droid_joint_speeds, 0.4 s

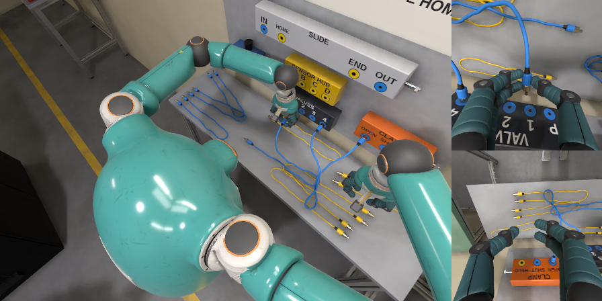R joints 96 105 -72 132 106 -84 -41, 340 -331 1054, 12 0 -99, -2 100 -1, 25, tips 0 -21 146, 12 21 146, -12 20 146. L joints 90 35 -73 92 80 -87 -3, 476 22 912, 9 1 -100, -19 98 -1, 10, tips 0 14 144, 12 -13 145, -12 -13 146. Torso joints 474. Base. Camera 12 -297 1675, 25 44 -86, 73 -67 -13

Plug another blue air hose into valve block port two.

[0.00, 0.00, 0.00, 0.00, 0.00, 0.00, 0.00, 0.81, 0.000, 0.000, 0.000, 0.000, 0.000, 0.000, 0.000, 0.000, 0.000, 0.07, -0.18, 0.00, -0.41, 0.03, 0.03, -0.64, 1.00, 0.000, 0.000, 0.000, 0.000, 0.000, 0.000, 0.000, 0.000, 0.000, 0.000, 0.000, 0.000, 0.000]
